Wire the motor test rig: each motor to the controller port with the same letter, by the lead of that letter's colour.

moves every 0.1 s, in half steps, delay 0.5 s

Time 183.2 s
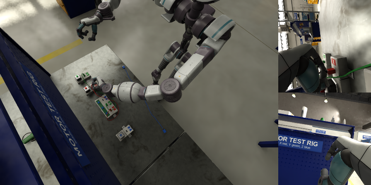C567 R428674415473565429432435466017t524532633i525585635m508554593e486659575 L421757373416554495506499400000t524455632i528431633m509446586e564675328

L573454505
L591442509505496497500
L593450516512490494500
L576466523519484489500
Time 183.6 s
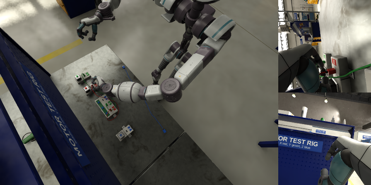C567 R428674415473565429432435466017t524532633i525585635m508554593e486659575 L421757373416554495506499400019t524469634i525414635m508446591e564674328

L557482525523478485500
L538492526525476484500
L531498525525476484500
L530500524525476484500
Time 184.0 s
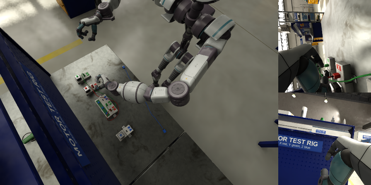C567 R428674415473565429432435466017t524532633i525585635m508554593e486659575 L434749374416554494507500400018t524469633i525415635m509445593e574666318

L527498524527476486500
L527502524527474486500
L526502521524474486500
L526500521524476486500
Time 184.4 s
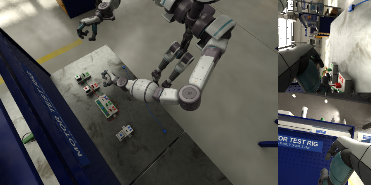C567 R428674415473565429432435466017t524532633i525585635m508554593e486659575 L447744379423563491523514404018t524469633i525415635m509445593e584662311

L525500523524476486500
L528502523524474486500
L528502523524474486500
L526502521524476486500
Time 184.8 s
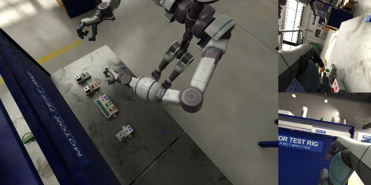C567 R428674415473565429432435466017t524532633i525585635m508554593e486659575 L454745384432573490543528414018t524469633i525415635m509445593e589667309

L525502520524476486500e520538501
L526502521526474487500e522542502
L526502521526474487500e520548504
L528504523526474487500e521550506
